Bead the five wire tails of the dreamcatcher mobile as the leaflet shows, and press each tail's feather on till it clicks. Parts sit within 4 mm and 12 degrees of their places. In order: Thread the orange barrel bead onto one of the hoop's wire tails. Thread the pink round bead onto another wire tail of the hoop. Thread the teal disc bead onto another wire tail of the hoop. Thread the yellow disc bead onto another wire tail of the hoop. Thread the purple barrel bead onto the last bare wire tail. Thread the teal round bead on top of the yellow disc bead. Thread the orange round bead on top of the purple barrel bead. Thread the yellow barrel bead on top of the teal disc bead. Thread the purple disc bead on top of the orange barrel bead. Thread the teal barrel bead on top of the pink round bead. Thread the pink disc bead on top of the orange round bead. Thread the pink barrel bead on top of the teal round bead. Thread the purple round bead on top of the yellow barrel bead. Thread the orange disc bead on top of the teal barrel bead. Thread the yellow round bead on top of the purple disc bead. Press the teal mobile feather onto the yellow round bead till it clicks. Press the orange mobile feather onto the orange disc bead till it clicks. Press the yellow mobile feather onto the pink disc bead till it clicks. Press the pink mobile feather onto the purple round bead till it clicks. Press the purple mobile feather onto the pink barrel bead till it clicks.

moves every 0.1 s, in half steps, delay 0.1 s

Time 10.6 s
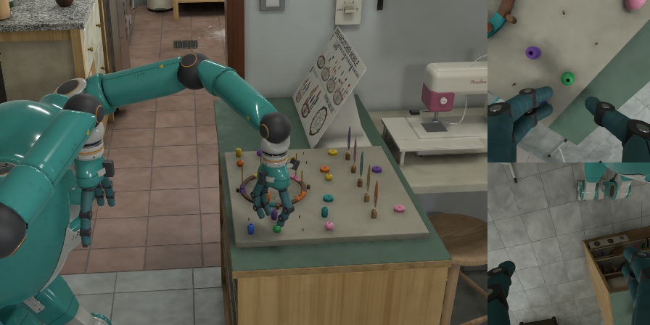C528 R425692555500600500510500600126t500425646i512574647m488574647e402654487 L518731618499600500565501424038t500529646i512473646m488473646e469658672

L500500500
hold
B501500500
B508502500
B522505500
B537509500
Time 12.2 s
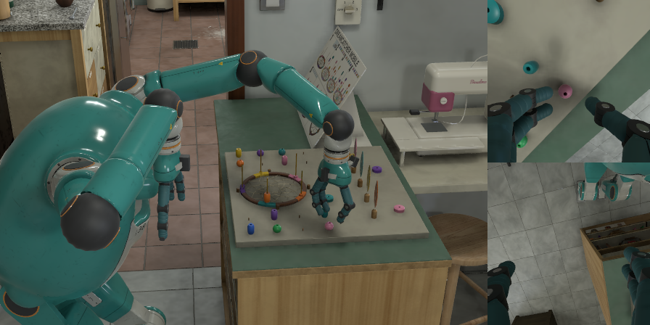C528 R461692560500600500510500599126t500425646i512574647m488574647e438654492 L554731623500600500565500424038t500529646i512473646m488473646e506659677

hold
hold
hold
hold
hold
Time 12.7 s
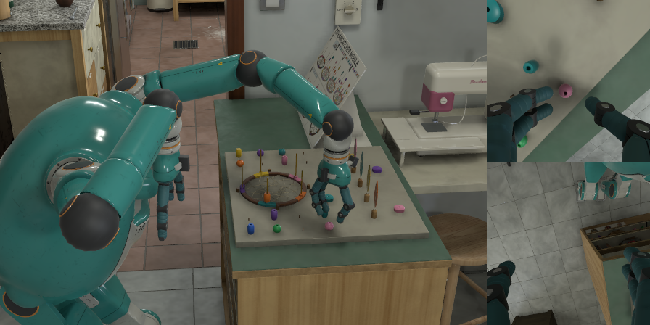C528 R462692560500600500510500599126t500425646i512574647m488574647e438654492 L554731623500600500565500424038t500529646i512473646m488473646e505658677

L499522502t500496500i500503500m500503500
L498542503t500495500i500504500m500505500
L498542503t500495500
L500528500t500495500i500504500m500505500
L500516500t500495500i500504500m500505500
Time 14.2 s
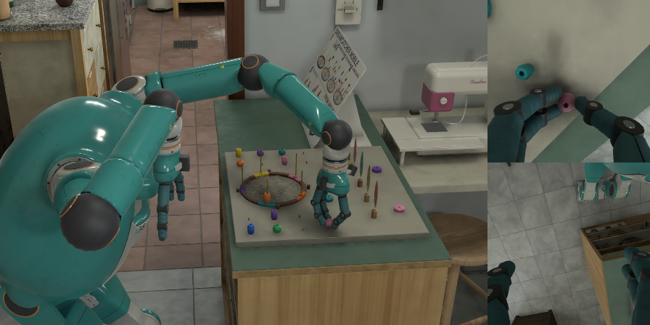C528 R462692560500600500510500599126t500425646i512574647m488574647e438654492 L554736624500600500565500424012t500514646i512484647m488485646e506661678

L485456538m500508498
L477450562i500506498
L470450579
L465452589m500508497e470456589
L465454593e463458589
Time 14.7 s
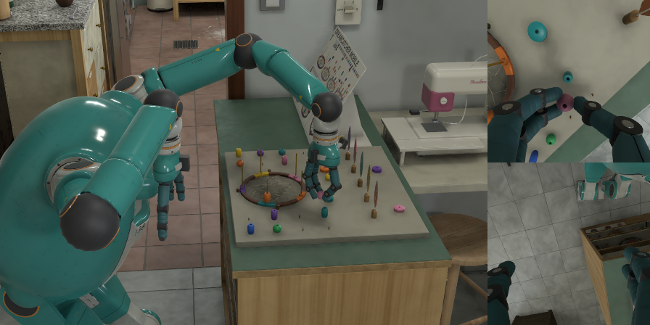C528 R462692560500600500510500599126t500425646i512574647m488574647e438654492 L548724638500600500565500424011t500513645i512485646m488486647e503652692

L466458591
L467466583502500501500
L475482566
L484492545
L491500523
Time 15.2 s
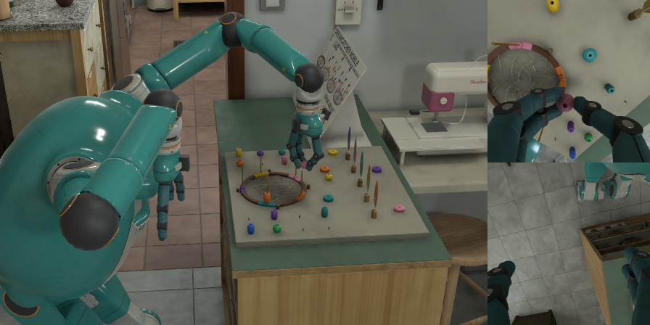C528 R462692560500600500510500599126t500425646i512574647m488574647e438654492 L540716659500600500565500424010t500513645i512485646m488486647e493645714

hold
L500500500
hold
L501500498501500498500
L501506498507500497500
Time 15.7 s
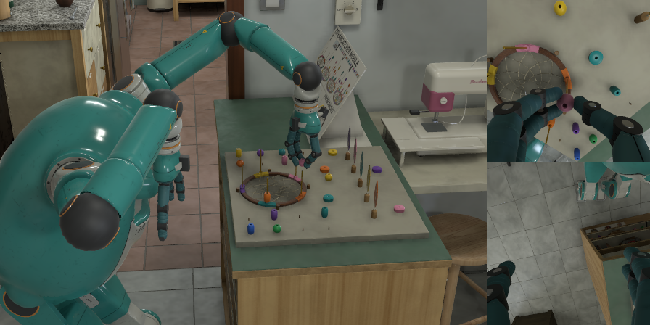C528 R462692560500600500510500599126t500425646i512574647m488574647e438654492 L539716661499600500565501424010t500513645i512485646m488486647e491645717

L500510497514500498500
L500510497517500497500
L501510496515500496500
L498514499510500497500
L500516500
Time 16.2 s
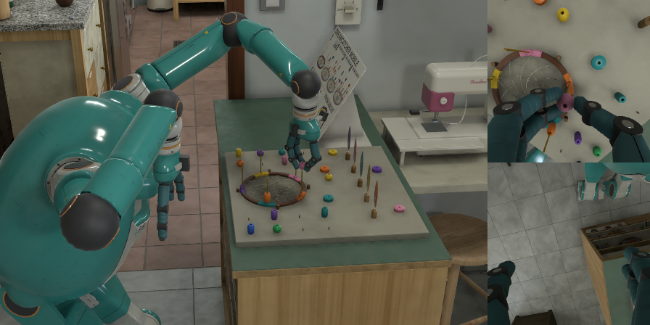C528 R462692560500600500510500599126t500425646i512574647m488574647e438654492 L539718661502599512565508424010t500513645i512485646m488486647e493644712

L500520500
L500528500
L500540500
L500552500e510514493
L500554500
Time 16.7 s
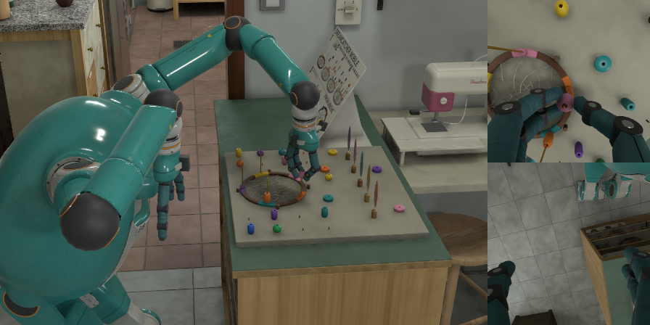C528 R462692560500600500510500600126t500425646i512574647m488574647e438654492 L539726661502599513565508424010t500513645i512485646m488486647e495646711

L500550500t500493497m500508497
L500538500
L500524500
L500512500
hold
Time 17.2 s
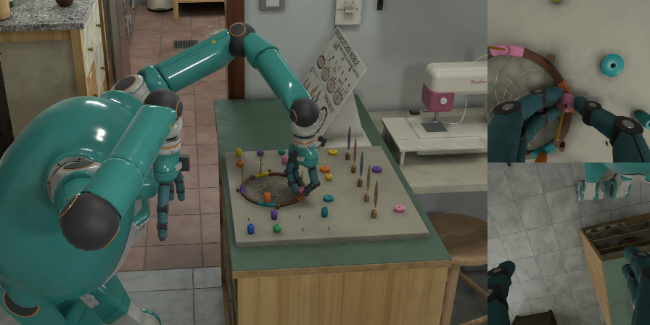C528 R462692560500600500510500599126t500425646i512574647m488574647e438654492 L539736661502599513565508424011t500513645i512485646m488486647e497650709

hold
hold
L500498500t500496499i500503499m500504499
L500494500t500499500i500501500m500501500
L500484500t500501500i500498500m500498500
L500470500t500503500i500497500m500497500
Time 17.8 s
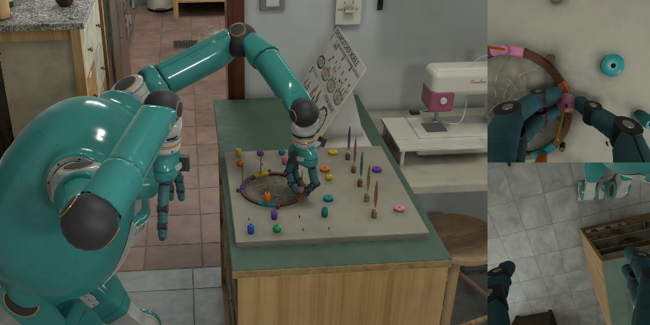C528 R462692560500600500510500599126t500425646i512574647m488574647e438654492 L539736661502599513565508424012t500514646i512484646m488485647e497650710

L500456500499500502500t500504500i500496500m500496500
L500446500497500500500t500509500i500492500m500492500
L502428501494500501500t500515500i500486501m500486500
L505418504494500501500i500490500e479470512
L519436514493498503500e486482509
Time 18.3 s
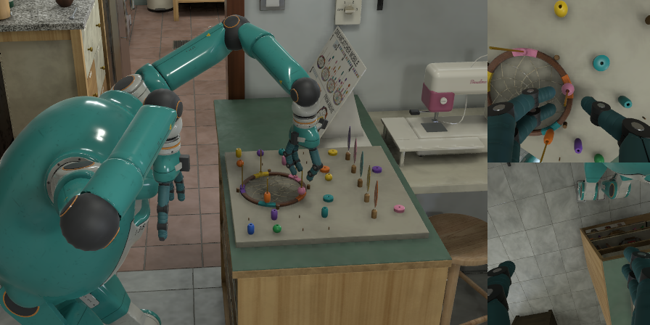C528 R462692560500600500510500600126t500425646i512574647m488574647e438654492 L539721661502600510565506424035t500527646i512473647m488474647e494646712

L538468523493498503500i500498500e497502508
L550518519493500503500e514524498
L557554507493500500500e525536486
L553568489494500501500e532544473
L543562475494500501500e531542468
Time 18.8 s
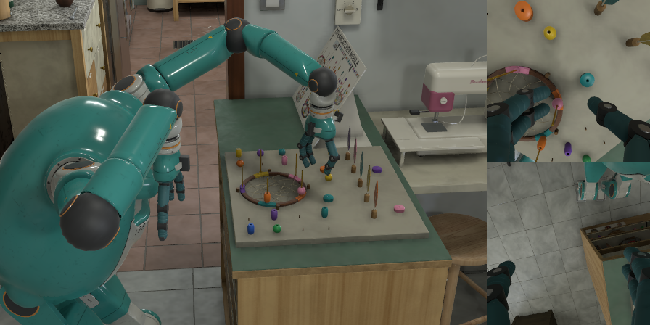C528 R462693560500600500510500599126t500425646i512574647m488574647e438654492 L551722664500600503566502425045t500532646i512470647m488469647e495648712

L533546472496500499500e523528468
L522532479496500499500
L511516488
hold
hold
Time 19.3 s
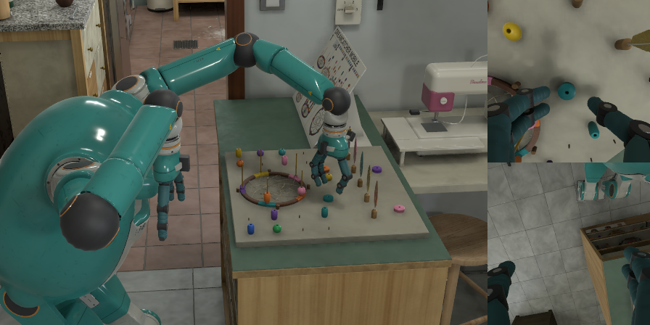C528 R462692560500600500510500600126t500425646i512574647m488574647e438654492 L557731659499600500565500424045t500532646i512470647m488469647e501656705

hold
L497524500t500495500i500505500m500505500
L496544499m500506500
L497544500t500494500i500505500m500506500
L500528500t500494500i500505500m500506500
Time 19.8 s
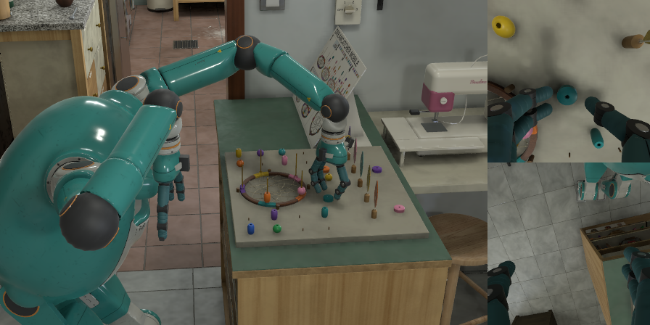C528 R462692560500600500510500599126t500425646i512574647m488574647e438654492 L556737659500600500565500424037t500527646i512474647m488473647e502658705

L500518500t500494500i500505500m500506500
L500512500t500494500i500505500m500506500
Lt500494500i500505500m500506500
Lt500494500i500505500m500506500
Lt500494500i500506500m500507500
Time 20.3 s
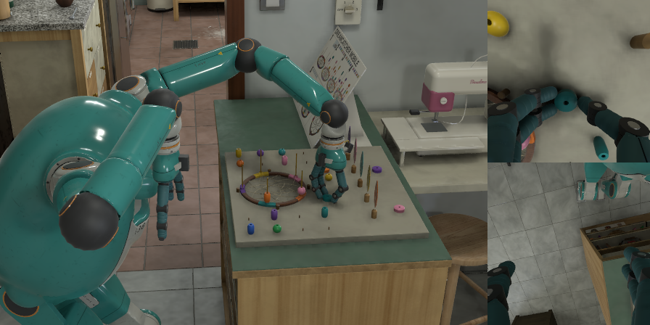C528 R461692560500600500510500600126t500425646i512574647m488574647e438654492 L556740659500600500565501424023t500519646i512478647m488479647e502660705

Lt500499499i500501499m500507499
L501498498t500498499i500503499m500503499
L501490498t500495498i500505498m500506498
L503478500t500490497i500507498m500506498
L499466502498498499500t500491497
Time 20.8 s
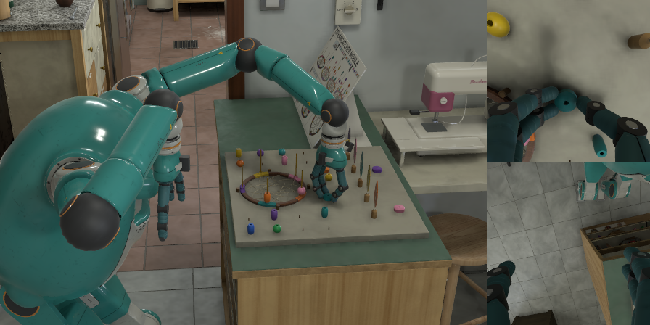C528 R462693560500600500510500599126t500425646i512574647m488574647e438654492 L556739659500600500565500424020t500517646i512480647m488481647e502659705

L494456508500490500500
L486450519500482500500
L475446538500474500500
L462446559500466500500
L452450569502464501500e450462565
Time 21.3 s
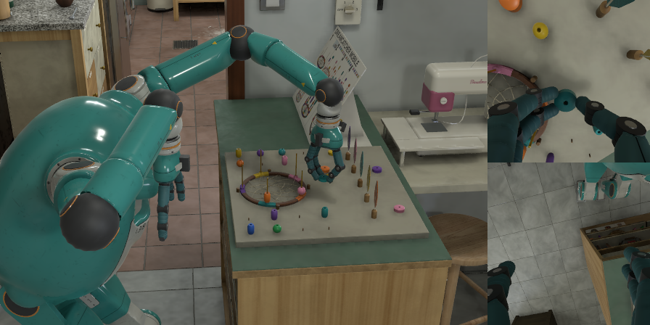C528 R462692560500600500510500600126t500425646i512574647m488574647e438654492 L552726665500600500576500436019t500517646i512480647m488481647e498653711

L450456572502464501500e445466566
L452464569500466500500m500506498
L455472566500470500500t500491497i500507498m500507498
L466486554500476503500t500492497m500506498
L477498535500484503500t500493497i500506498m500505498
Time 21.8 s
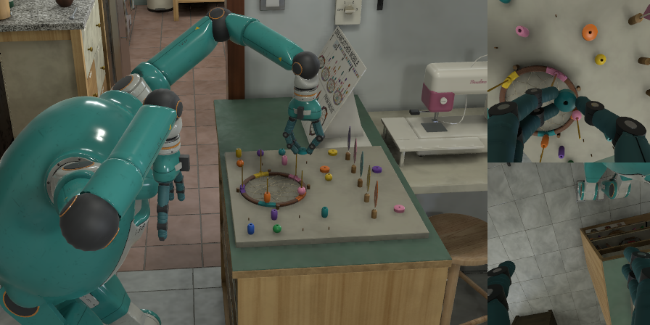C528 R462692560500600500510500600126t500425646i512574647m488574647e438654492 L539716683501600500593499462019t500516646i512480647m488481647e483646729

L488504516502492501500
hold
Li500506499
hold
hold
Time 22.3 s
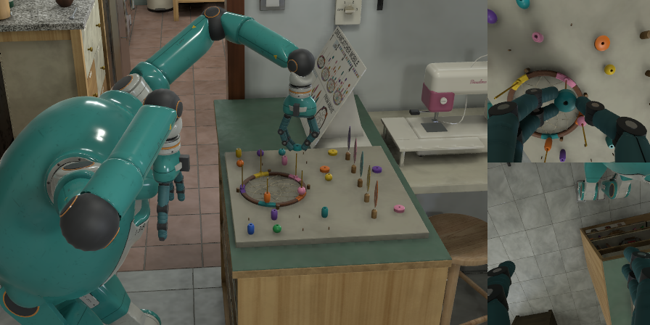C528 R462692560500600500510500599126t500425646i512574647m488574647e438654492 L537716686500600500595500467019t500516645i512480647m488481647e480646733

L498506499
L497514498
L498518499
L500518500
L500520500
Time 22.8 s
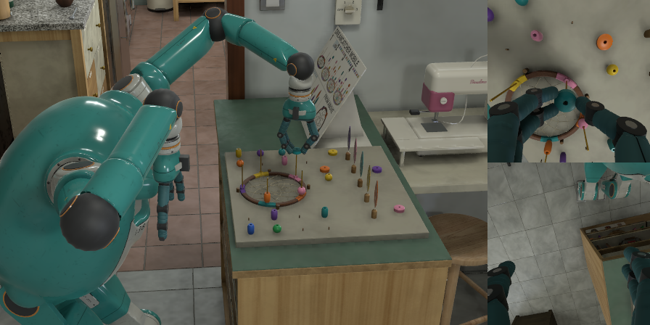C528 R462692560500600500510500599126t500425646i512574647m488574647e438654492 L537719686500600500594500467019t500516645i512480647m488481647e480647733

L500526500
L500540500
L500552500e511510495
L500554500
L501550498
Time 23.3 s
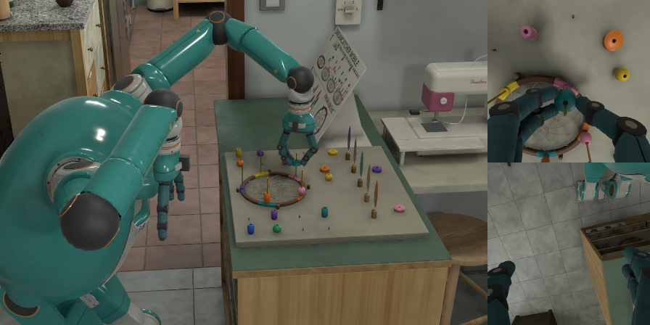C528 R462692560500600500510500600126t500425646i512574647m488574647e438654492 L537729686500600501594500467019t500516645i512480647m488481647e482649733

L500538500
L500524500
L500510500
hold
hold
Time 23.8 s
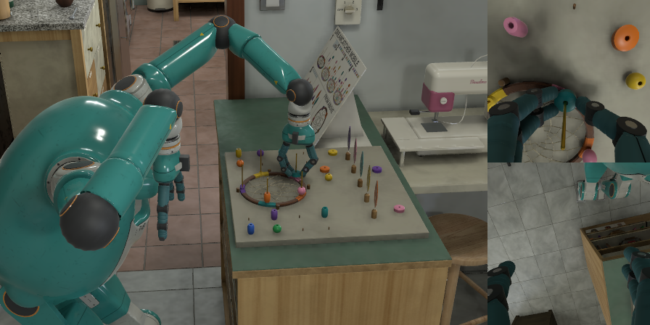C528 R462692560500600500510500599126t500425646i512574647m488574647e438654492 L537737686500600501594500467019t500516645i512479647m488481647e484652732

Lt500495498i500505498m500504499
L500496500t500498500i500502500m500501500
L500486500t500501500i500499500m500499500
L500474500500498500500t500502500i500498500m500498500
L500462507500492500500t500503500i500496500m500497500
L500454520500488500500t500504500i500495500m500496500
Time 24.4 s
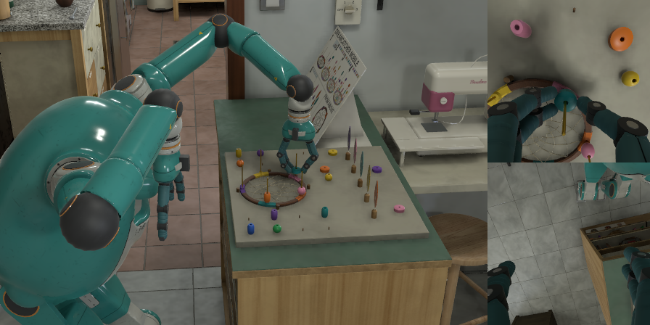C528 R462692560500600500510500599126t500425646i512574647m488574647e438654492 L537733686500600500595500468023t500519646i512478647m488479647e484651732

L509460549500482500500t500512500i500490500m500489500
L516476576500478500500i500493500m500492500
L516494593499476502500i500496499e472506529
L514506597499478502500
L525512592500478500500
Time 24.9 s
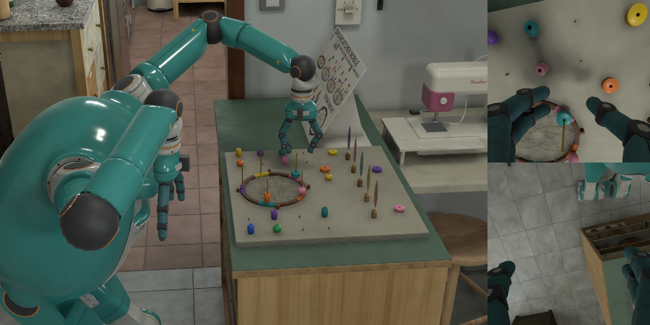C528 R462693560500600500510500599126t500425646i512574647m488574647e438654492 L539726704500600499599500486044t500530646i512469647m488470647e477651739

L541514587501476498500t500501500
L561516569502476501500m500500499
L580516550502476501500
L587516533501478498500
L581514524501480498500
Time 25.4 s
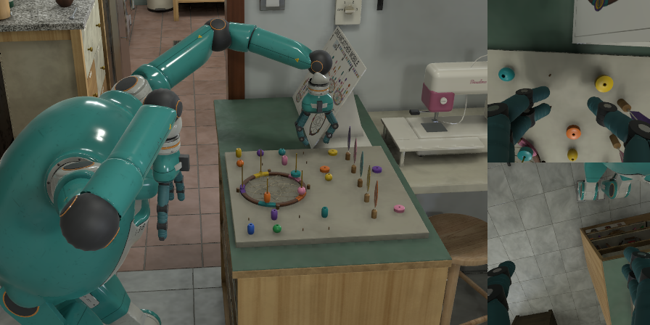C528 R462692560500600500510500599126t500425646i512574647m488574647e438654492 L554730723499600500600501508045t500531646i512469646m488470646e481655737

L564510514500484500500
L547508507501488498500
L525504503501494498500
hold
hold
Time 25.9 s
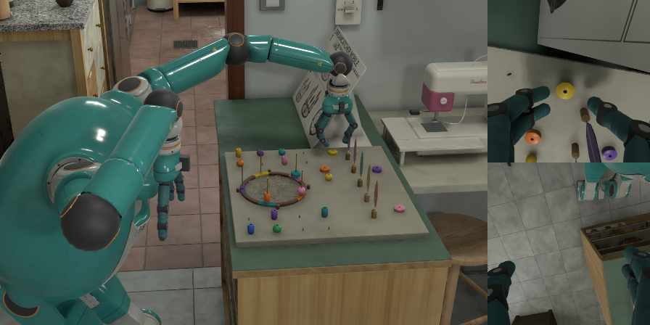C528 R462692560500600500510500600126t500425646i512574647m488574647e438654492 L567732726500600500598500519045t500531646i512469646m488470646e493662726

hold
L497522500t500495500i500504500m500504500
L494540501i500505500e503508502
L494540501t500494500m500504500
L498526499t500494500i500505500m500504500
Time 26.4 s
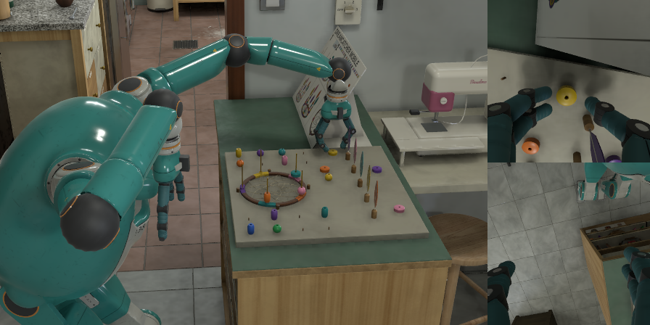C528 R462693560500600500510500599126t500425646i512574647m488574647e438654492 L566737726500600500598500519037t500527646i512473646m488473646e493663726

L500518500t500494500i500505500m500504500
L500512500t500494500m500504500
Lt500495500i500505500m500504500
Lt500494499m500504500
Lt500494499i500505500m500504500
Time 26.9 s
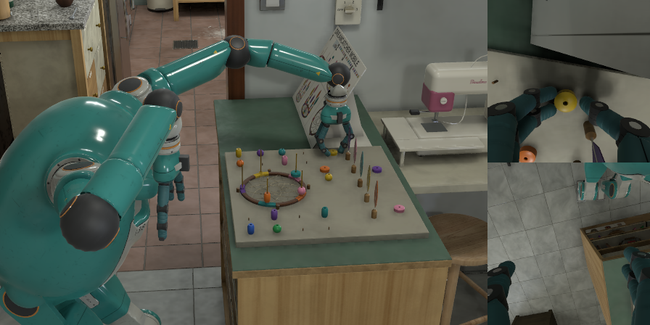C528 R462692560500600500510500599126t500425646i512574647m488574647e438654492 L566740726501600500598499519026t500521646i512479646m488478646e493665726

Lt500494499i500505500m500504500
L497498500t500494499m500504500
L497488500t500499500i500501500m500499500
L500476500t500496498i500502499m500503499
L498464499t500493497i500505498m500505498
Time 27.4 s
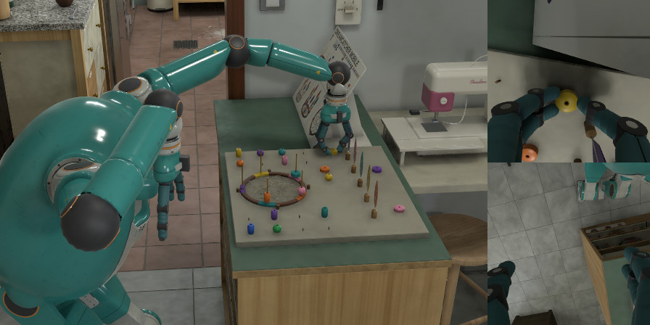C528 R462692560500600500510500599126t500425646i512574647m488574647e438654492 L566738726500600500598500519020t500518646i512482647m488480647e493664727

L491452496t500491497i500506498m500507498
L480440490m500507498
L458436477i500506498m500508498
L433436463
L416446456m500507498
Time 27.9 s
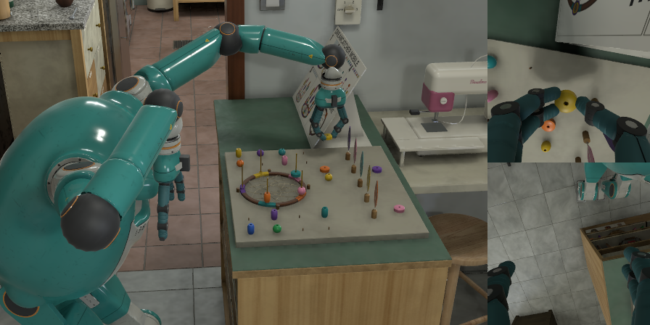C528 R462692560500600500510500600126t500425646i512574647m488574647e438654492 L559724722500600500598500519017t500516645i512482646m488482646e488656730

L409458451e437464543
L407468447
L408476443
L409484439e459506532
L409488434
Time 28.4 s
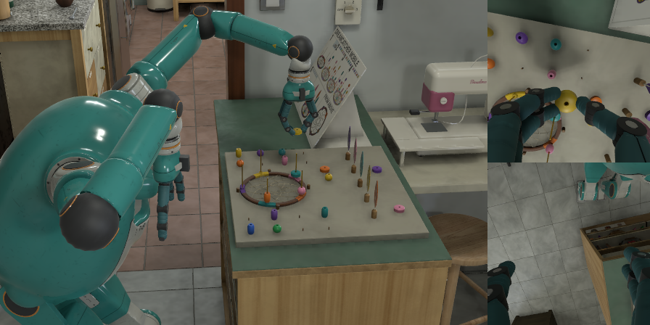C528 R462693560500600500510500599126t500425646i512574647m488574647e438654492 L535715708501600500598499519017t500517645i512482646m488482646e471648742

L414494431500500503500
L418498426
L422506421
L423512419
L427512420
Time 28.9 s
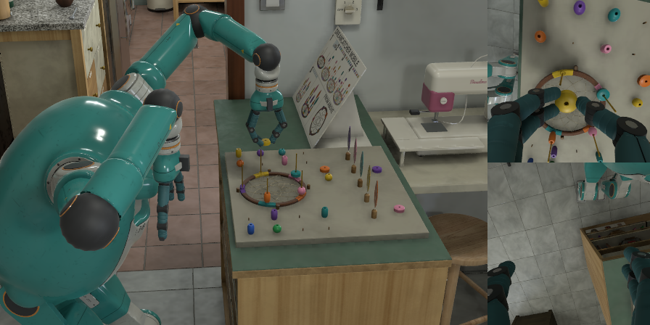C528 R462692560500600500510500599126t500425646i512574647m488574647e438654492 L513714688500600500598500519017t500517645i512482646m488482646e466648745

L432512426
L448510442
L463508459
L481504479
hold
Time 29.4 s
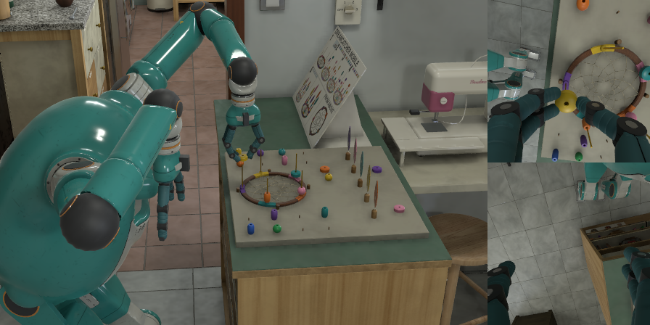C528 R462692560500600500510500599126t500425646i512574647m488574647e438654492 L499717672500600500598500519017t500517645i512482646m488482646e471644740

hold
hold
L504506495498500503500
L505512494
L504514495498500503500
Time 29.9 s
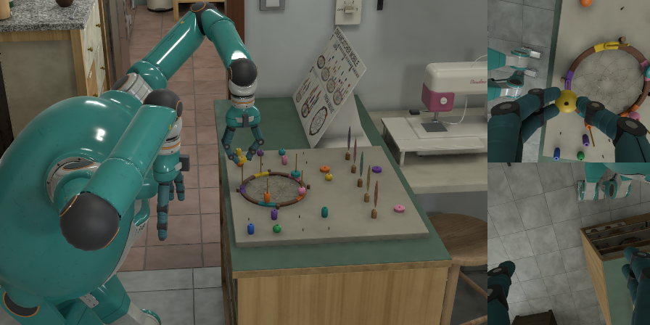C528 R462692560500600500510500600126t500425646i512574647m488574647e438654492 L499718671499600499598501519017t500517645i512482646m488482646e472644739

L501516498
L500520500
L500526500
L500540500
L500552500
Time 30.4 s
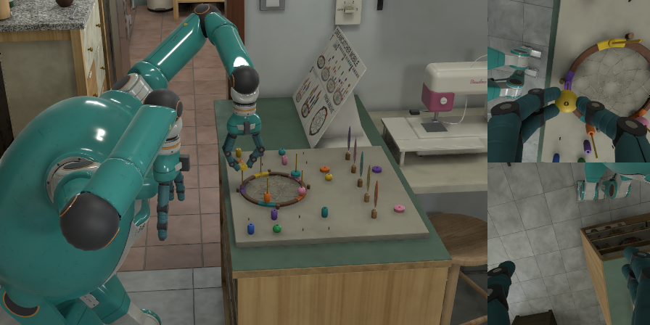C528 R462692560500600500510500599126t500425646i512574647m488574647e438654492 L500723671498600498598503519017t500517645i512482646m488482646e474646739

L500554500
L498550499
L498536499
L500524500
L500512500
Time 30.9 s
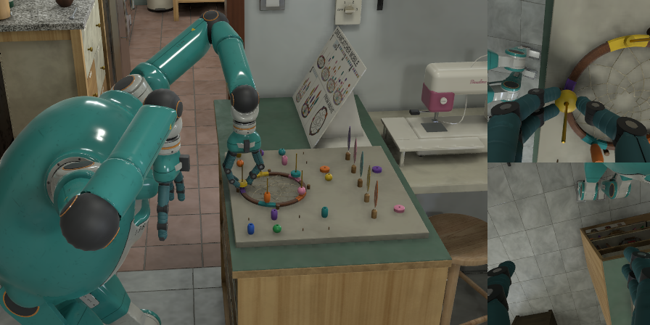C528 R462692560500600500510500599126t500425646i512574647m488574647e438654492 L500736671498600498598502519017t500517645i512482646m488482646e478650737

hold
hold
L500498500t500494498i500504499m500505498
L502496501t500498499i500501499m500502499
L502486501t500501500i500499500m500499500
L500476497t500502500i500498500m500498500
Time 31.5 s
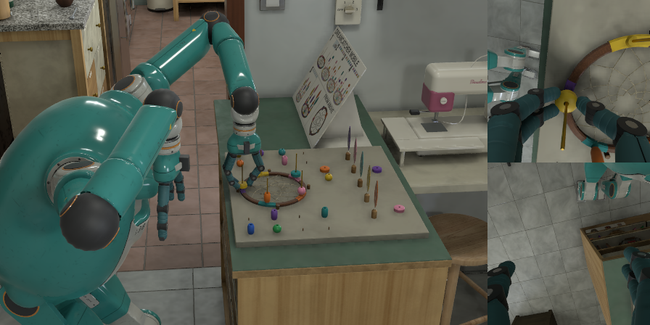C528 R462692560500600500510500599126t500425646i512574647m488574647e438654492 L500736671498600498598502519019t500517645i512482646m488481646e478650737

L497466483t500503500i500497500m500497500
L494462464501500498500t500504500i500496500m500496500e512474474
L493460438t500507500i500494500m500495500e528462448
L492462420i500496500m500497500e538462431
L503470408m500498500e544468418
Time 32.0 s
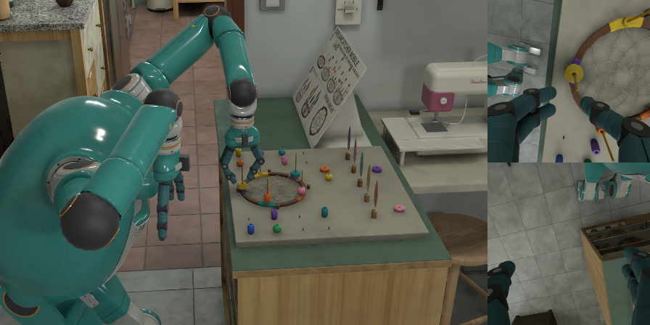C528 R462692560500600500510500599126t500425646i512574647m488574647e438654492 L499727661499600499598501519030t500524646i512476646m488476646e481645732

L517482409e545478411
L546496422500500500500
L569512439
L579524456
L574532470500500497500
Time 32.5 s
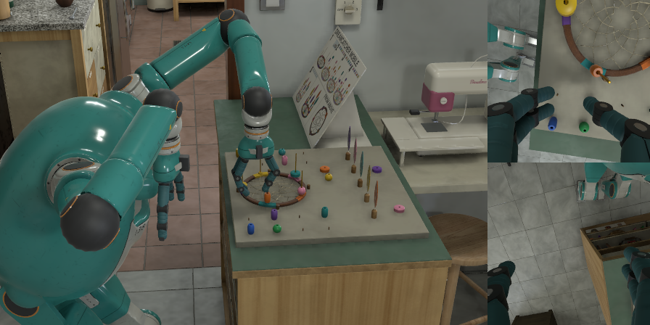C528 R462692560500600500510500599126t500425646i512574647m488574647e438654492 L510725640499600500598501519034t500526646i512475646m488475646e492641710

L556532481
L535528489
L516518495
hold
hold
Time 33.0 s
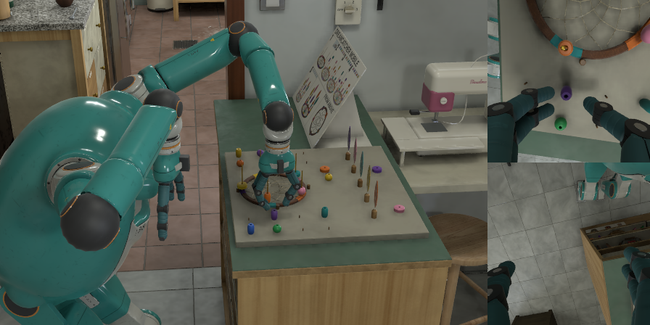C528 R462692560500600500510500600126t500425646i512574647m488574647e438654492 L521732636500600500598500519034t500526646i512475646m488475646e498647703

hold
L501520498t500495500i500504500m500504500
L501538498m500505500
L501538498t500495500i500504500
L501526498t500495500i500504500m500505500e505506489
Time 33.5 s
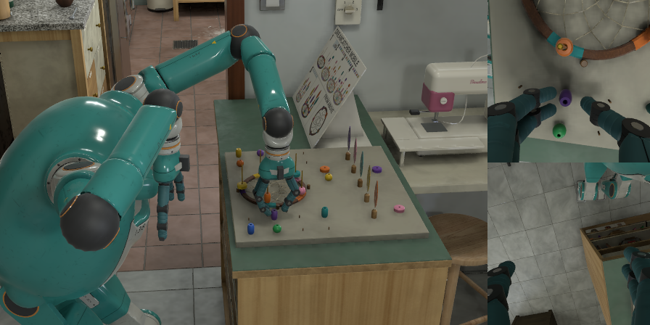C528 R462692560500600500510500599126t500425646i512574647m488574647e438654492 L521737636500600500598500519027t500522646i512478646m488478646e499649702

L500514500t500495500i500504500m500505500
L500506500t500495500i500504500m500505500
Lt500495500i500504500m500505500
Lt500495500i500504500m500505500
Lt500495500i500504500m500505500
